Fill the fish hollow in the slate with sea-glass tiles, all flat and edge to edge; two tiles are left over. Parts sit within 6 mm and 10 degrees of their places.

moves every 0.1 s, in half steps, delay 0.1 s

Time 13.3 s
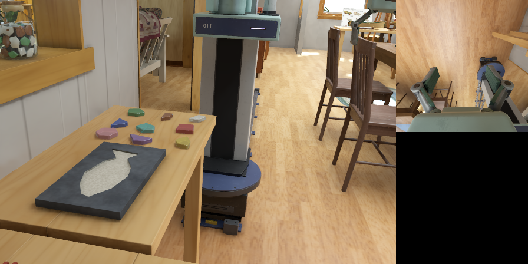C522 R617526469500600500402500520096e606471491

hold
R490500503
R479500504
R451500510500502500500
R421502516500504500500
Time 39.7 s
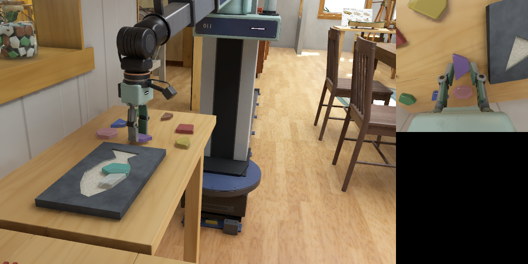C522 R468584455500600500461500408034e477522478

R497458475500498500500
R492466450500496500500
R490476427
R487488409500494500500
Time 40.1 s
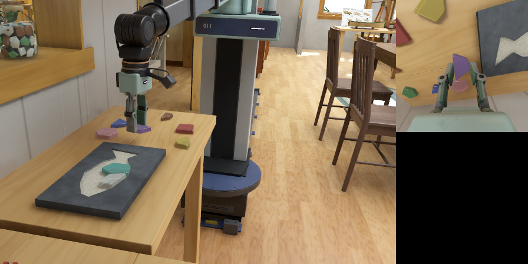C522 R468577451500600500462500408034e477516474

R485496402500494500500
R485506408500494500500
R488512418500496500500
R492514439500496500500
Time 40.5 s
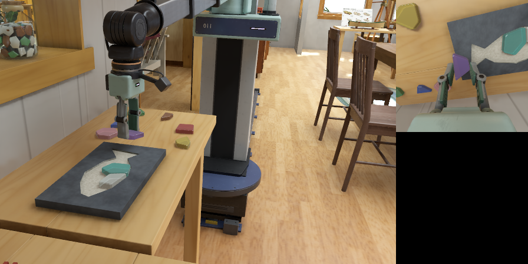C522 R465576435500600500465500406034e474515458

R495514459
R497510480
hold
R501500498
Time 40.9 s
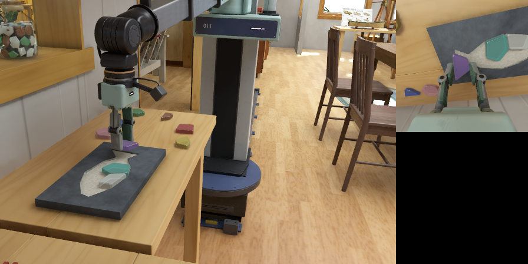C522 R464579426500600500467500406034e472517450

hold
hold
R500506500
R500512500
R500516500
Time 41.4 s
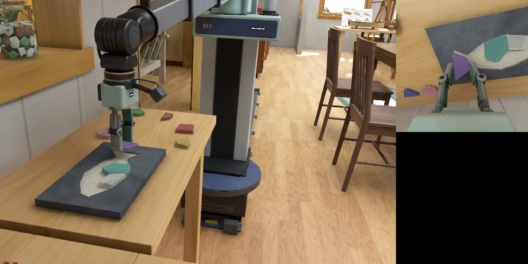C522 R464579426500600500467500406034e472518449

R500518500
R500516500
R500514500
R500510500
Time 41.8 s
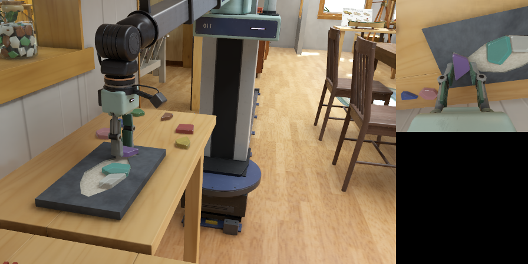C522 R464582426500600500467500406034e472520449

R500508500
hold
hold
hold
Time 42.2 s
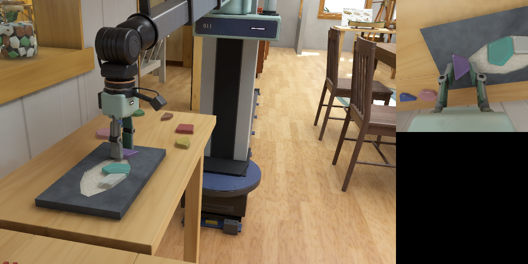C522 R464583426500600500467500406034e472522449

R500500500500500500510
R500500500500500500509
hold
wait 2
R500492500
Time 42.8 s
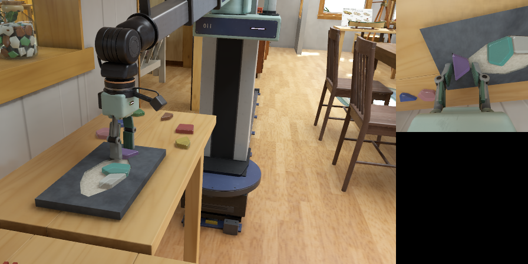C522 R464583426500600500467500406043e472522449

R499482502
R503468514
R507462531
R514464562
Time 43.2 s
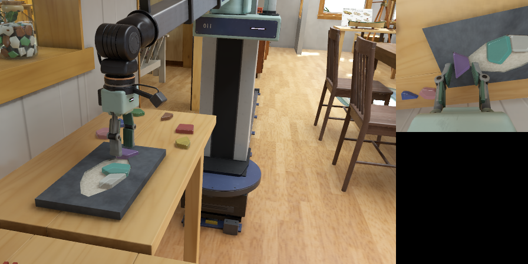C522 R464581427500600500467500406043e472520450

R521472588
R525484609
R526492618500502500522
R527498623
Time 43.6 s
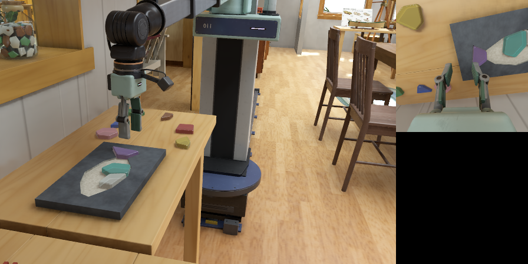C522 R467575440500600500467500406043e476515463

R527500623
R527500623
R527500621
R527500621
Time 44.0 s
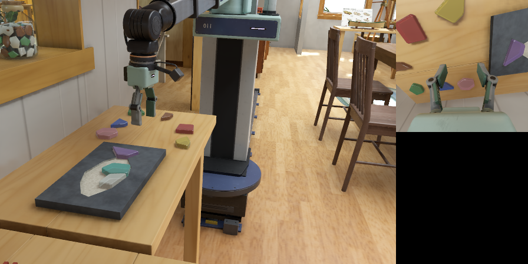C522 R472575461500600500466500406065e481514485

R529500621
R529504621501502498500
R527510621
R525520611
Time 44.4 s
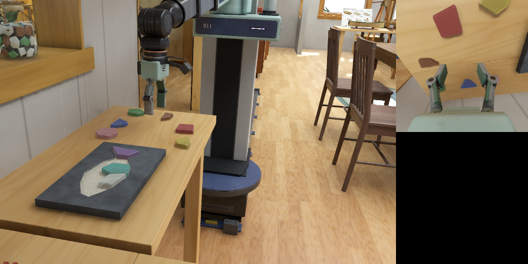C522 R477575483500600500466500406065e486513506

R521530599
R516534573
R510532549
R507522526
